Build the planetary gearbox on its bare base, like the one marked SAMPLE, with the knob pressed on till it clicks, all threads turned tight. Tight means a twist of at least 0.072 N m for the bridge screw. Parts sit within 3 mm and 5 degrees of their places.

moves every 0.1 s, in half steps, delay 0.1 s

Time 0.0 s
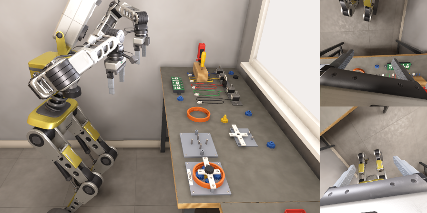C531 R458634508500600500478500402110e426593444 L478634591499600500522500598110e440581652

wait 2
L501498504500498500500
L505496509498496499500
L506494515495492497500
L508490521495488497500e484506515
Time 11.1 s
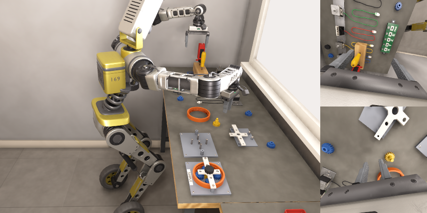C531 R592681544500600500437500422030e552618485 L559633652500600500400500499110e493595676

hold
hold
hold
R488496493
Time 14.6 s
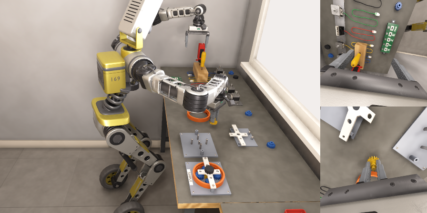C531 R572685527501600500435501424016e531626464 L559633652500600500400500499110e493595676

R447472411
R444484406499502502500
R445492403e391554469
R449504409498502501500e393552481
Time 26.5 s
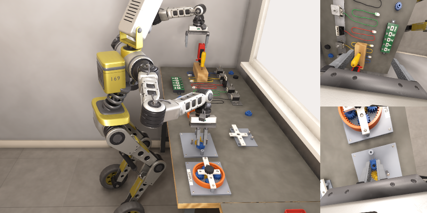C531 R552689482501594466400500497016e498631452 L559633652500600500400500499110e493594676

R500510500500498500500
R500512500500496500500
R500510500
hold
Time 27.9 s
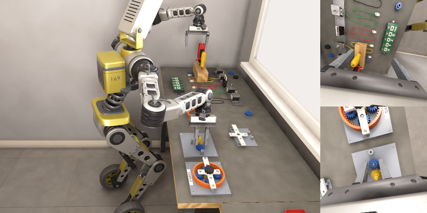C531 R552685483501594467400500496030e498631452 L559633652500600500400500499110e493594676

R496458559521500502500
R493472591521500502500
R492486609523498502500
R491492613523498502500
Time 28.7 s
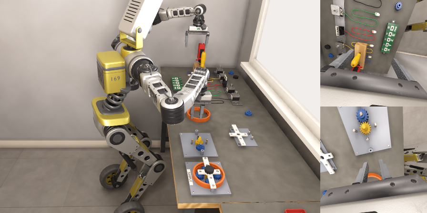C531 R548676523501600499400500495030e524628459 L559633652500600500400500499110e493594676

R486502612
R486502610
R486500610
R486502610502502499500e586480613
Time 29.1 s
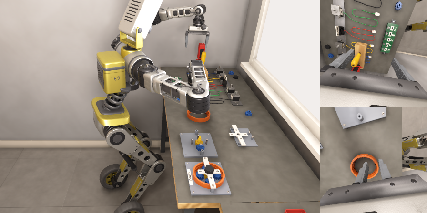C531 R545676548500600499400500495030e549625480 L559633652500600500400500499110e493594676

R483502609
R483502609
R483504609
R483506609
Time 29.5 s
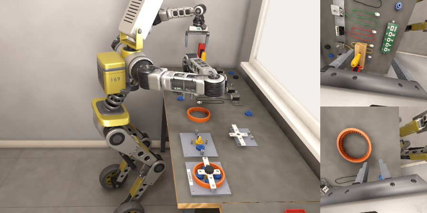C531 R542677572500600499400500496030e563622507 L559633652500600500400500499110e493595675

R482508605
R482510599502502499500
R488516574
R492518546
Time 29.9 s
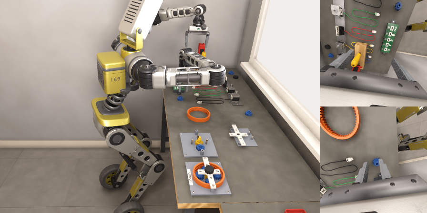C531 R538679595500600500400500497030e565623530 L559633652500600500400500499110e493595675

R496512522
hold
hold
hold
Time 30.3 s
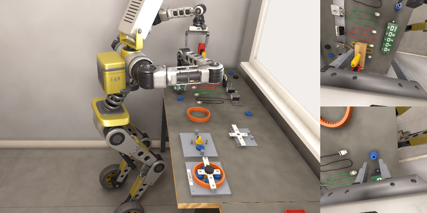C531 R537681599500600500400500497030e565624533 L559633652500600500400500499110e493595675

hold
R499520498
R499540496
R499550496
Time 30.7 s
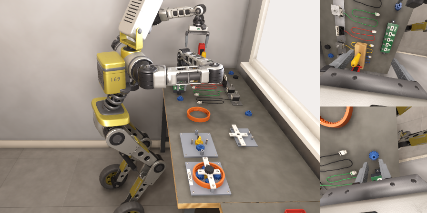C531 R537684599501600500400501496030e565626533 L559633652500600500400500499110e493595675

R500546500e501518502
R500538500
R500526500
R500512500
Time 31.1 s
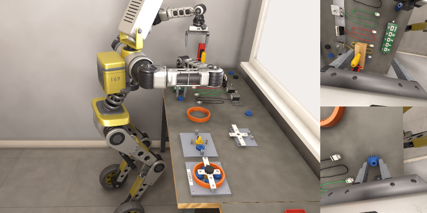C531 R537693599501600500400501496030e565630533 L559633652500600500400500499110e493595676

hold
R500500500500500500470
hold
hold
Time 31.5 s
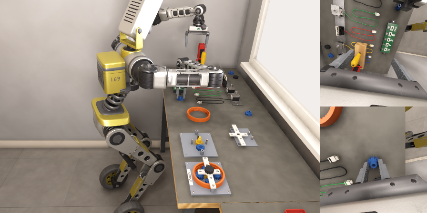C531 R537694599500600500400500497017e565630533 L559633652500600500400500499110e493595676

hold
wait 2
R501484498
R502466491
R506462469
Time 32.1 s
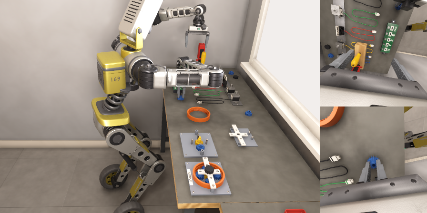C531 R537690598500600500400500497017e565628532 L559633652500600500400500499110e493595676

R512466440
R516472418
R517478406
R518484401498502501500
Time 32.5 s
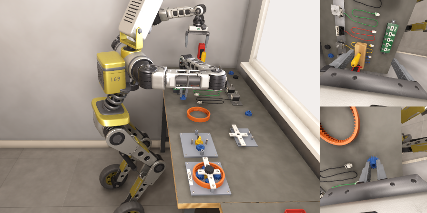C531 R540684581501600501400501497017e564625513 L559633652500600500400500499110e493595676

R517488399
R517490399e455492386
R517490399
R515492400
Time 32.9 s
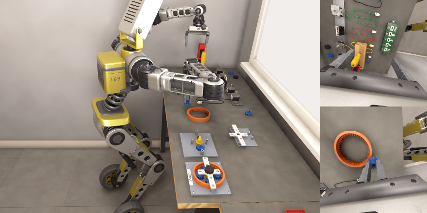C531 R544681559500600500400500497017e554625487 L559633652500600500400500499110e493595676

R515494400
R515494400
R514494398
R514494398500502500500
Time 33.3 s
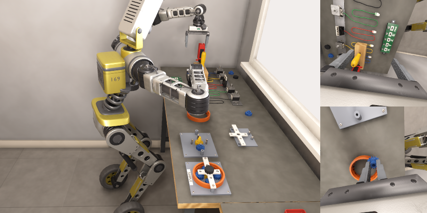C531 R547680536500600500400500497017e533628465 L559633652500600500400500499110e493595676

R513496399
R513500399
R513502399
R510506405498500501500e413518481
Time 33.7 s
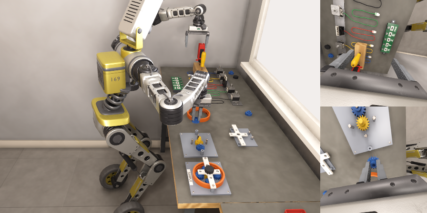C531 R550680514500600501400500498017e509630454 L559633652500600500400500499110e493595676

R508510419
R505516446
R502520470
R501514489
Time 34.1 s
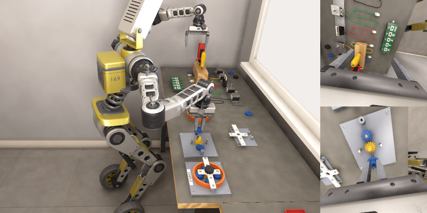C531 R551683501500600500400500498017e498632452 L559633652500600500400500499110e493595676

hold
hold
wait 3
R501500502
hold
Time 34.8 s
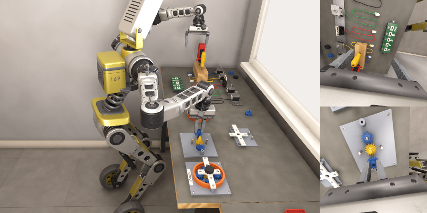C531 R551684501500600500400500498017e497632452 L559633652500600500400500499110e493595676

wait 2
R500502500
R500506500
R500508500500502500500
R500510500
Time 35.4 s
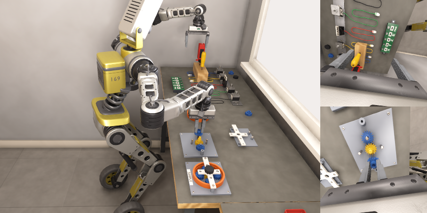C531 R551684501500600500400500498017e498632452 L559633652500600500400500499110e493595676

R500510500
R500510500
R500512500
R500512500
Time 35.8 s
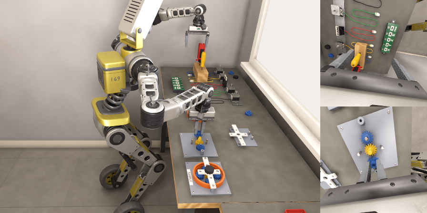C531 R551687501500600500400500499017e497632452 L559633652500600500400500499110e493595676

R500510500
R501506502
R501504502500498500500
R501504502500494500500
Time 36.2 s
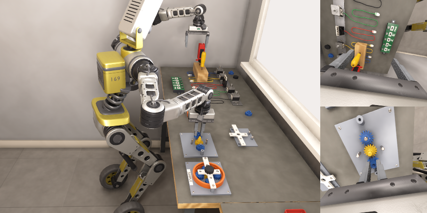C531 R551689501500600500400500499017e498632452 L559633652500600500400500499110e493595676

R500504500500498500500
R500504500500508500500
R500506500
R500512500502500499500
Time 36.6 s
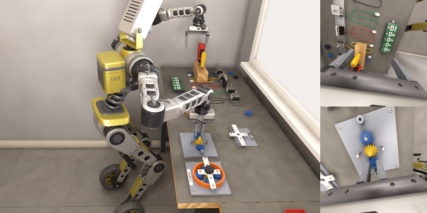C531 R551689501500600499400500500017e498631452 L559633652500600500400500499110e493595676

R500516500502496499500
R500500500500500500500
hold
hold
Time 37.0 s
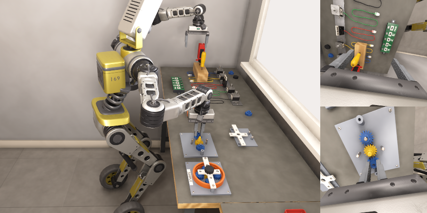C531 R551689501500600499400500500017e498631452 L559633652500600500400500499110e493595676

hold
hold
hold
R500496500501498502500
R500494500
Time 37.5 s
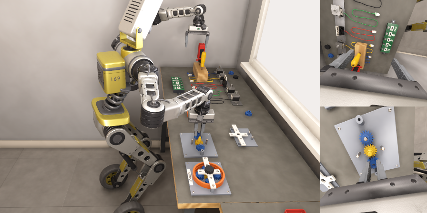C531 R551689501500600500400500499017e498631452 L559633652500600500400500499110e493595676

hold
hold
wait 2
R501504502501498498500
R499504502501496498500
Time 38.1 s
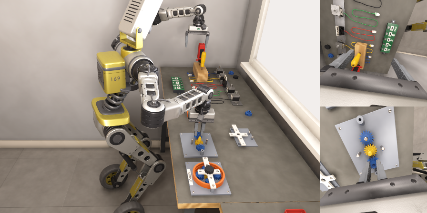C531 R551689501500600500400500498017e498631452 L559633652500600500400500499110e493595676

R498504501500494500500
R500504500501498502500
R501504502500508500500
R500504500500508500500
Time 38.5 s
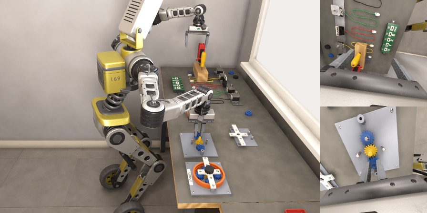C531 R551689501500600500400500499017e498631452 L559633652500600500400500499110e493595676

R500508500500500500500
R500510500500496500500
R500512500
R499510498
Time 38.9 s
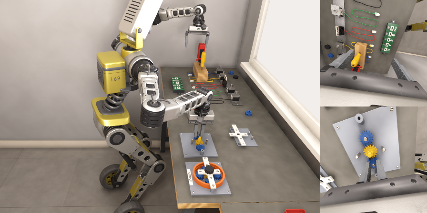C531 R551692501500600500400500498017e498631452 L559633652500600500400500499110e493595676

hold
hold
hold
R500500500500500500513 L480496495
R500498500 L457492487
